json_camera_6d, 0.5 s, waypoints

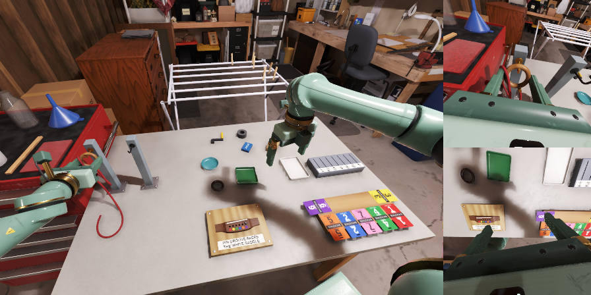R 199 26 574, 0 74 67, 92 -27 30, 110. L -421 44 589, -17 -40 90, 99 -7 15, 53. Base. Camera 640, 0 -74 -67
{"right": {"position": [0.199, 0.026, 0.574], "rotation": [-0.402, -0.612, 0.681, 0.915, -0.270, 0.298], "gripper": 0.110}, "left": {"position": [-0.421, 0.044, 0.589], "rotation": [-0.001, -0.915, -0.404, 0.986, -0.069, 0.153], "gripper": 0.053}, "base": [0.000, 0.000, 0.000]}

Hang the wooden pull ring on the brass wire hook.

{"right": {"position": [0.199, 0.026, 0.574], "rotation": [-0.403, -0.612, 0.680, 0.915, -0.270, 0.298], "gripper": 0.110}, "left": {"position": [-0.421, 0.045, 0.589], "rotation": [-0.001, -0.916, -0.402, 0.986, -0.068, 0.152], "gripper": 0.079}, "base": [0.000, 0.000, 0.000]}
